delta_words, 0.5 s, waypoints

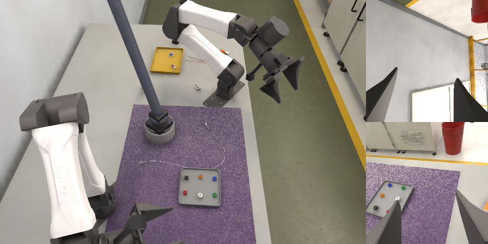R -23 612 232, 85 41 33, 36 1 -93, 73. L 330 642 670, 60 50 -62, 78 -19 59, 75. Camera 768, 0 76 65, 100 0 0

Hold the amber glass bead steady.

R right 33 down 19 away 44 tipnear 8 ccw 23 tipleft 8 close 23 L right 0
